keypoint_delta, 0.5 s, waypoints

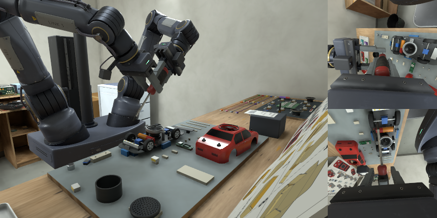R -38 87 654, 44 74 50, -75 0 66, 48. L -23 70 671, -47 71 -53, 47 71 53, 29. Base. Camera 298, 0 23 97, 100 1 0

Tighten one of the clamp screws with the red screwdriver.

R476460472501500501501500501 L498493496492488493520530521 B500500500
